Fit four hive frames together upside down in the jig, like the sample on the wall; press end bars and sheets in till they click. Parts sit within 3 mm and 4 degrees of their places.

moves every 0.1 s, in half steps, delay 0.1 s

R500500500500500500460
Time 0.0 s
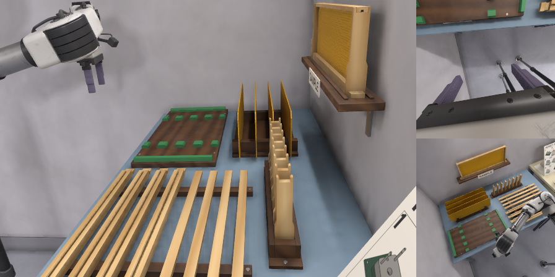C521 R405561533499600499503499400110e426514446

R507500485500494500460
R520498460500484500460
R532498434500476500460
R540498415500468500460
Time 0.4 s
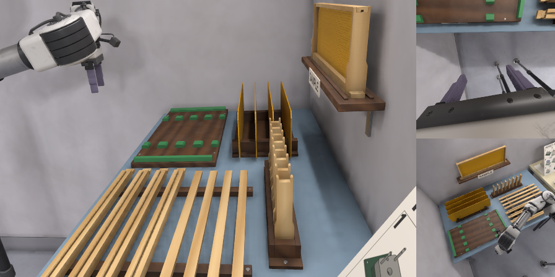C521 R408560528499600499511500401081e426515442

R543498404500464500467e473502394
R545496398498462499500e461486393
R543496397498462499500e456496396
R542498399500462500500e447490402
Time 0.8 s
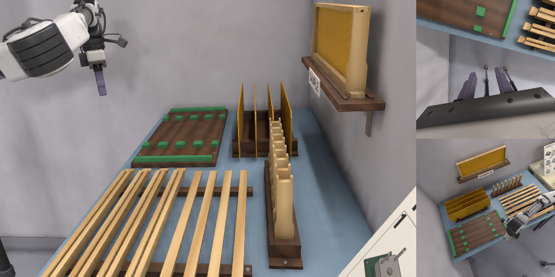C521 R417560507500600500538500407041e421516420

R540498397498462499500e445500408
R536496397498462499500e438496413
R536496397500464500500e435498420
R536496397497464500500e436500429
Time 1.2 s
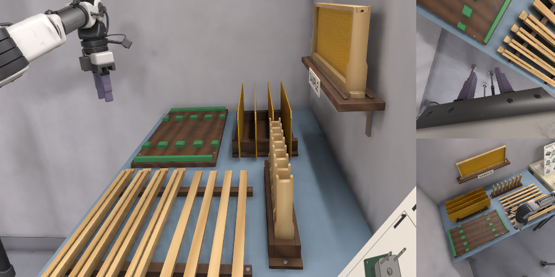C521 R426559484500600500562500422041e409516399

R534498395497462500500e429494431
R533498394498462499500e430500439
R528498393498464499500e428498445
R528498393500464500500e430494454
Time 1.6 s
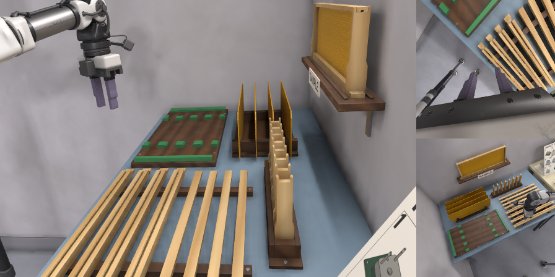C521 R433559461500600500581500442041e393516384

R528496393499462502500e435496460
R526496394498462499500e434488468
R521498393498464499500e439496471
R520496392498464499500e451512475
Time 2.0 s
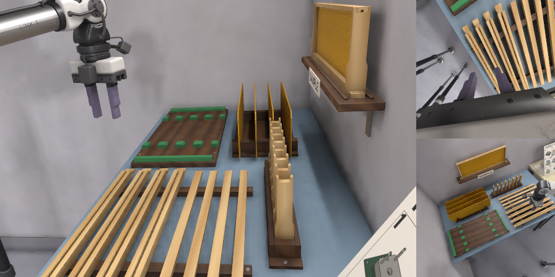C521 R439558438500600500594500467041e378515375

R521498393497462500500e450498480
R520498395497462500500e455488486
R513496410500468500500e466498489
R509498432500476500500e479508491
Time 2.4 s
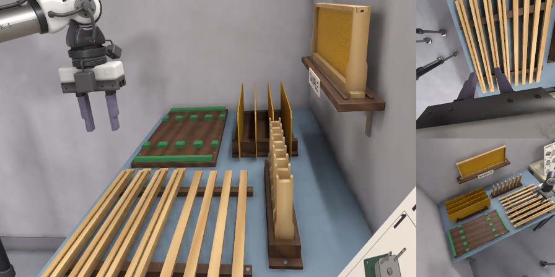C521 R443557415500600500600500493041e367515370

R506500459498486499500e486504495
R502500484498494499500e496498499
hold
hold
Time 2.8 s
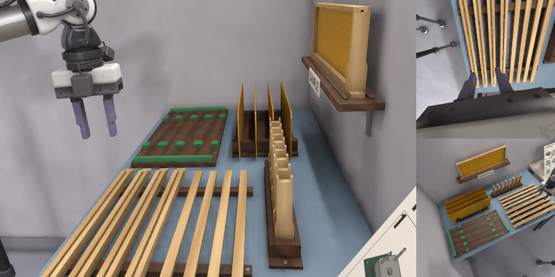C521 R444557408500600500600500503041e364516369

B501501499
B506505496
B514513489
B524522482
B532530477
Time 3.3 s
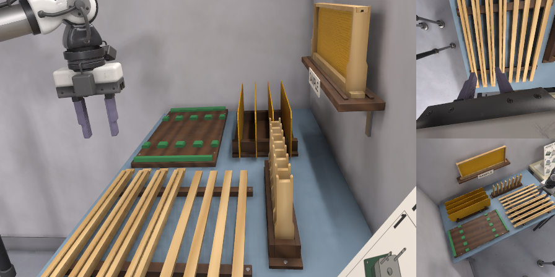C521 R446557407500600500600500501041e365516370

B537534474
B539535472
B537533473
B533529476
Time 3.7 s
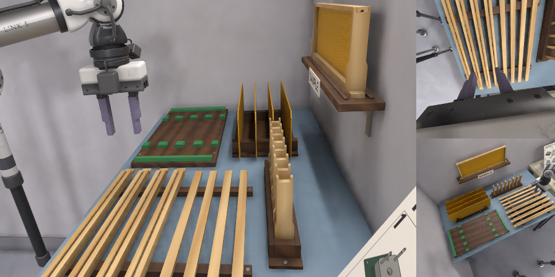C521 R458557409500600500600500493041e374516378

B526524480
B518516486
B508507494
hold
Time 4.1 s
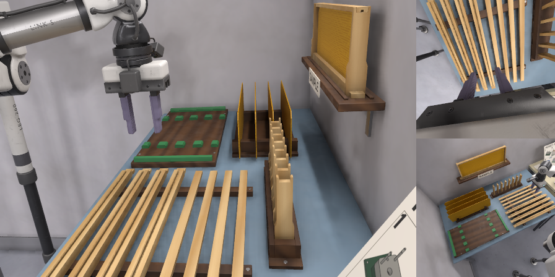C521 R467557409500600500599500487041e381516383

hold
hold
hold
hold
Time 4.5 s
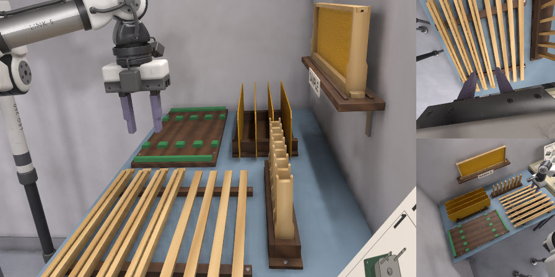C521 R467557409500600500599500487041e381516383

hold
R499526502
R499554504
R500578507e499534494
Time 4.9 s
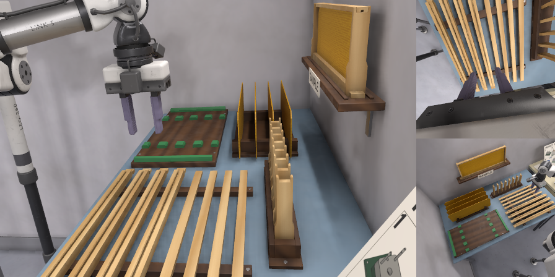C521 R467559409500600500599500487041e381517383

R500594507e499542494
R498602509e499550494
R498602509e502550497
R500600507e500548497
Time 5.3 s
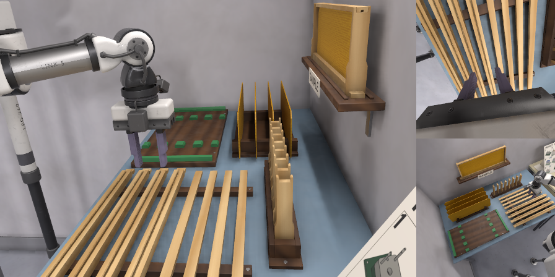C521 R467579411500600500599500487041e381527382

R500596507e506548499
R500576507
R499552504500498500500
R499526502
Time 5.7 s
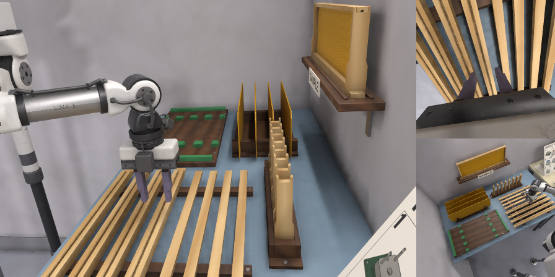C521 R467599412500600500599500487041e381537381

R500508500500500500500
hold
hold
R501510498
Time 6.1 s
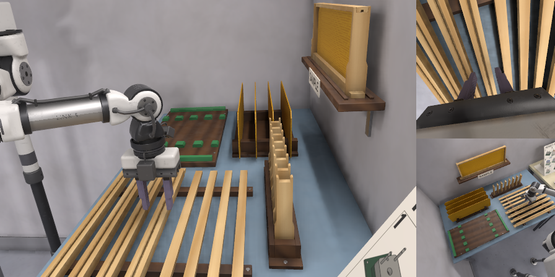C521 R466602413500600500599500487041e381539381

R502522497
R502530497
R501530498
R500522500
